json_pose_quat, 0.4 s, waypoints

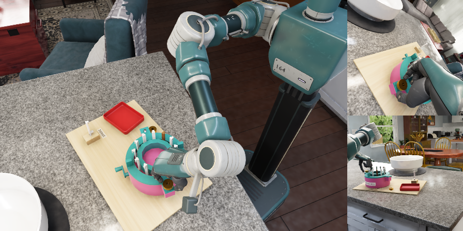R 607 30 107, -2 -6 -100, 43 -90 5, 19, tips 15 22 124, 15 71 125, 6 43 74, -10 40 66, -22 39 59. Base. Camera 785 282 721, -41 -52 -75, -78 62 -1
{"arm": {"position": [0.607, 0.030, 0.107], "rotation": [0.028, 0.975, 0.219, -0.015], "gripper": 0.019, "thumb": [0.015, 0.022, 0.124], "index": [0.015, 0.071, 0.125], "middle": [0.006, 0.043, 0.074], "ring": [-0.010, 0.040, 0.066], "little": [-0.022, 0.039, 0.059]}, "base": [0.000, 0.000, 0.000]}

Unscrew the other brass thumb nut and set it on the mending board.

{"arm": {"rotation": [0.027, 0.966, 0.258, -0.015], "gripper": 0.016, "thumb": [0.014, 0.024, 0.124], "index": [0.016, 0.069, 0.125], "middle": [0.006, 0.044, 0.073], "little": [-0.021, 0.039, 0.059]}}
